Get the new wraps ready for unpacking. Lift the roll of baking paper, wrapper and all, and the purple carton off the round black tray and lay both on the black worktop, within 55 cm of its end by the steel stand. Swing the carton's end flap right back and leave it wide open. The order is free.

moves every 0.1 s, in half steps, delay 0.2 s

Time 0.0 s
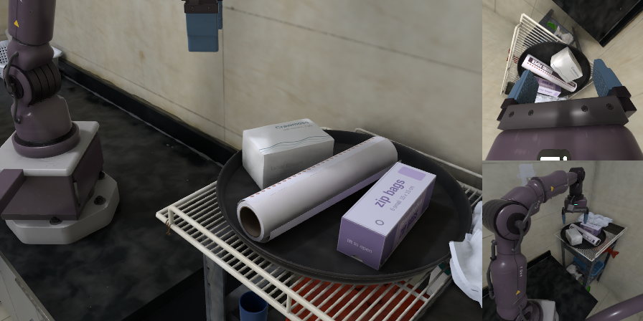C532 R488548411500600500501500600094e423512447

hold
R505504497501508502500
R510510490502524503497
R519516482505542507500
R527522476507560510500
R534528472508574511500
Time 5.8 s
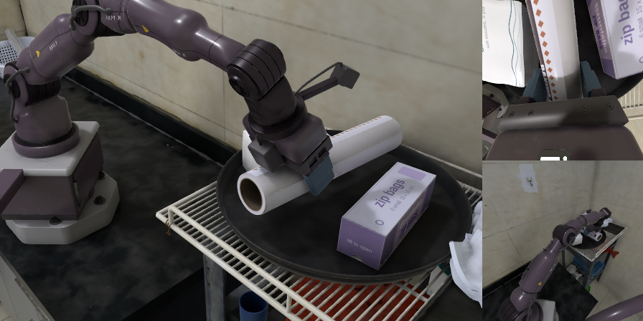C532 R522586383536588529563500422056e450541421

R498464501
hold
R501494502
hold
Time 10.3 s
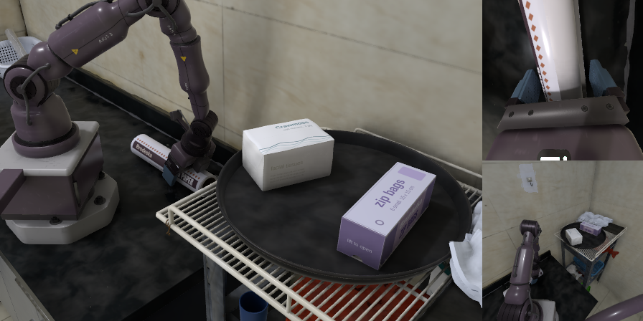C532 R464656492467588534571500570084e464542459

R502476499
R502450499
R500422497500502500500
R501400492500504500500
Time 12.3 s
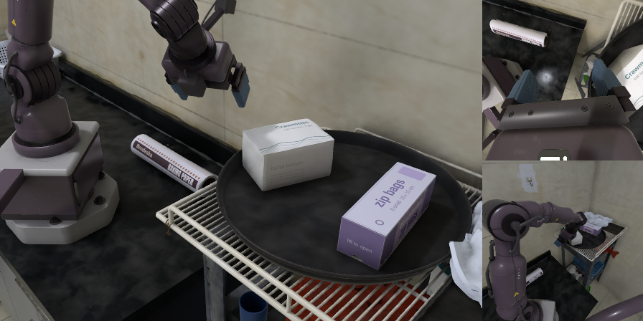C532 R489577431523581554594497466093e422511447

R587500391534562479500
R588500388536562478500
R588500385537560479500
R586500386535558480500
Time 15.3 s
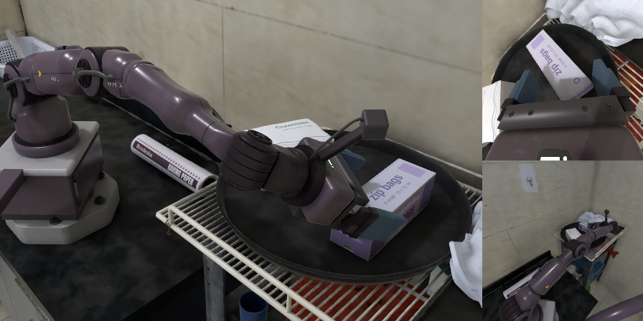C532 R541585370581548534528519406088e452559410

R479502515500480500500
R489500508500488500500
R495500503
hold
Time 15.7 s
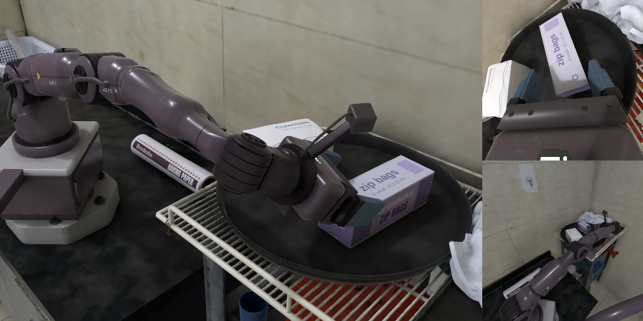C532 R536586374573549548545519413080e451562408

hold
hold
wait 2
R510506498491498497500
R519512496481498494496
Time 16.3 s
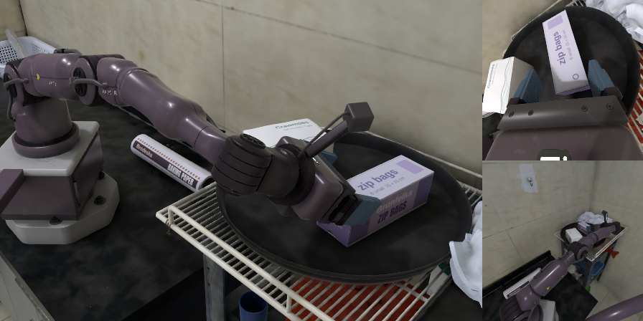C532 R535586375572549550547519414080e451562407

R517526500481500494500
R513534505484500494497
R512536506487500495500
R509530503491500497500
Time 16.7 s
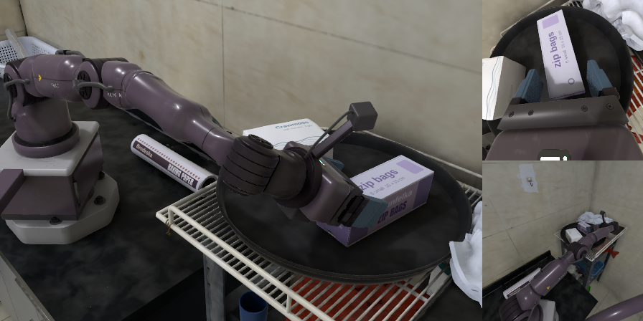C532 R538589374573551545548508413076e452562408

R505516504494500499500
R501506502
hold
R499500498500500500497
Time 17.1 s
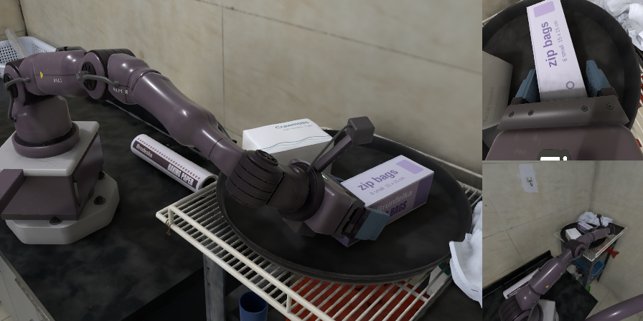C532 R540595376574553541548501412073e453560410

R500500500
R500500500500500500497
hold
R500500500500500500497
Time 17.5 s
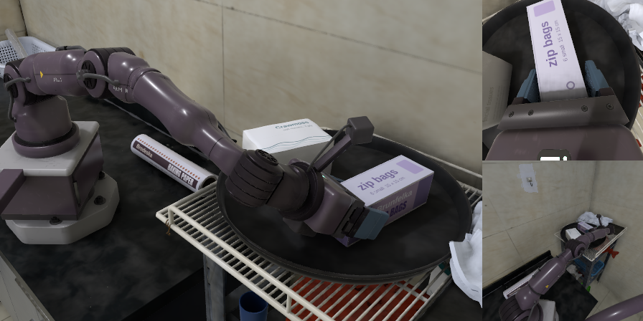C532 R540595375574553541548500412070e453560411

hold
R500500500500500500497
hold
R500500500500500500497
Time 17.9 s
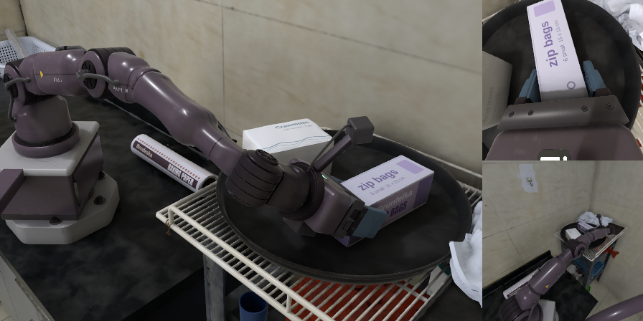C532 R540595376574553541548500412065e453560411

hold
R500500500500500500497
hold
R500500500500500500497
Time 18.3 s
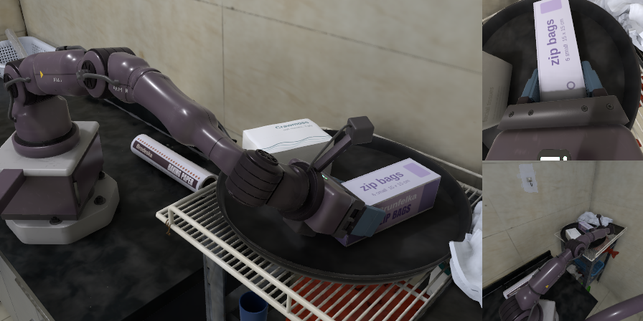C532 R540595376574553541548500412059e453560411

hold
hold
R500500500500500500497
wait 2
R497484502
R493466505
R490444510
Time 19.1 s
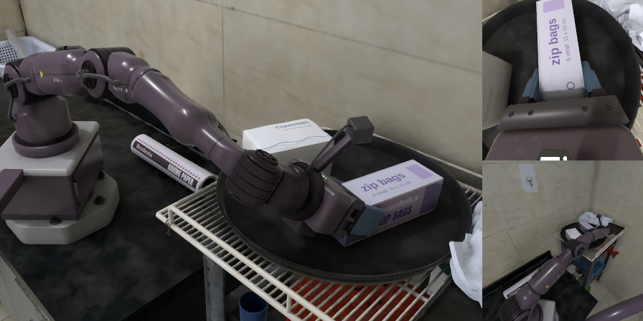C532 R540595375574553541548500412057e453560411

R484432516
R480428521
R479436522
R483452517
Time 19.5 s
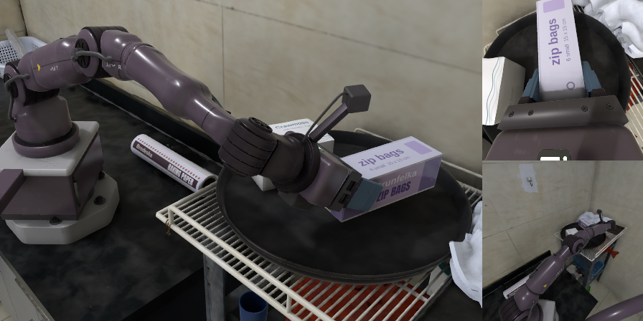C532 R538584378574553541548500412057e451551413

R489468512
R495484506
R500494503
hold
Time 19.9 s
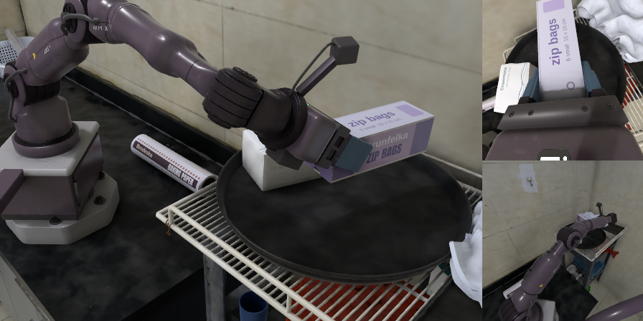C532 R534573381574553541548500412057e448542417

R500500500
R497500502
R486500515500498500500
R468500532500496500500
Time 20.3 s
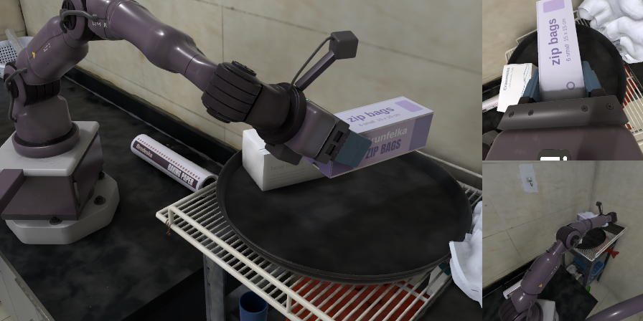C532 R534572382574553541548500412057e448541418

R446498552500494500500
R429498569500494500500
R417500580500492500500
R410500587500490500500
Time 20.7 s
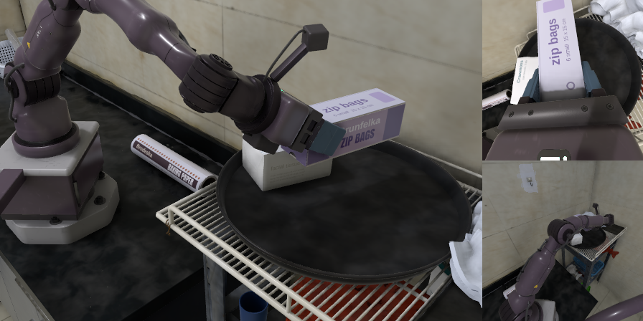C532 R525572390573553543551500414057e443532423

R408500591501490502500
R408500591501490502500
R408506591501488502500
R408516588500488500500
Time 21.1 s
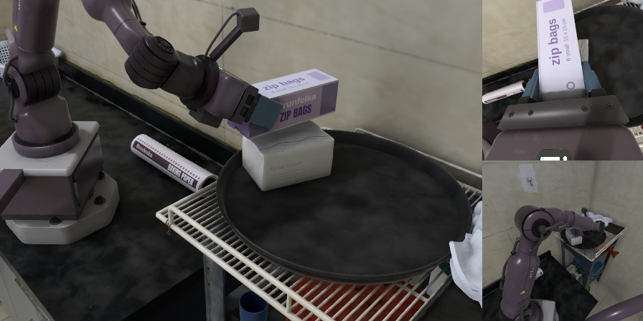C532 R505572409571553547556500417057e428516436

R413536582500488500500
R421558575501488502500
R434582563501490502500
R450602547500492500500
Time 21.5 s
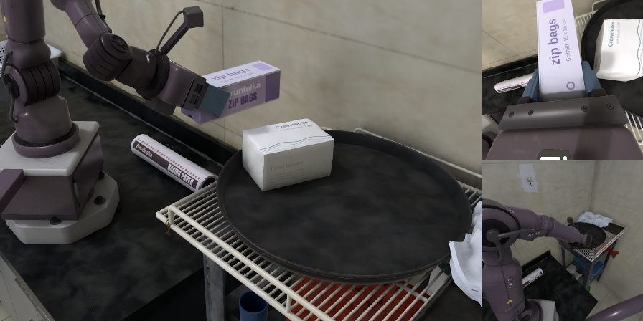C532 R486578428567552553562500422057e414509448

R467616530500492500500
R480624517500494503500
R489626508500494503500
R493626505500494500500
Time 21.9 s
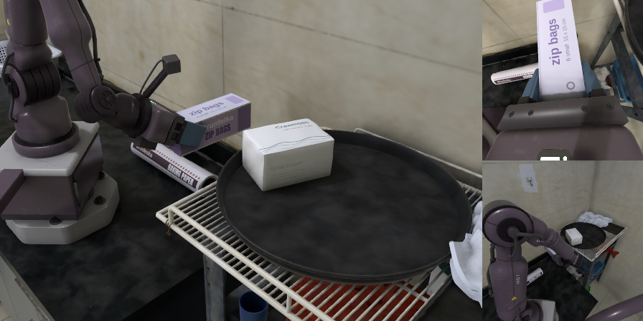C532 R476601437564552557567500425057e418511444

R494626502e593588423
R494624502498496501500
R497616502498496501500
R498604501
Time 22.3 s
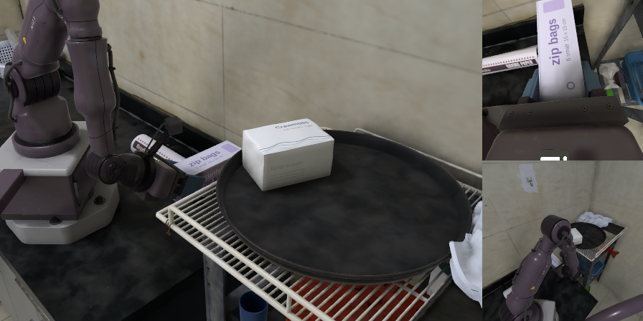C532 R475628438561552559569501428057e438527426

R498580501
R497558500
R499540498
R500528500
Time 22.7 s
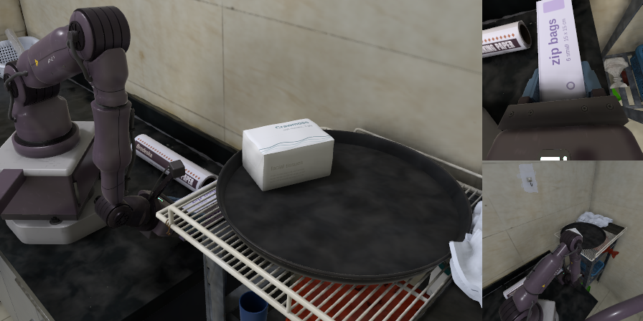C532 R475649438561552560570500429057e450547415

R500514500
R500504500
hold
hold
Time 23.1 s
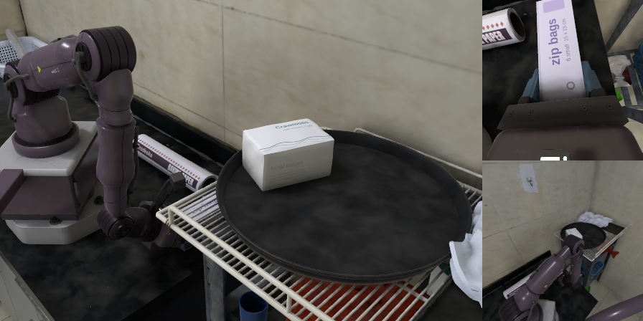C532 R474654438561553560570500429057e452554413

R500500500500500500510
hold
hold
hold
R493498493502500496500
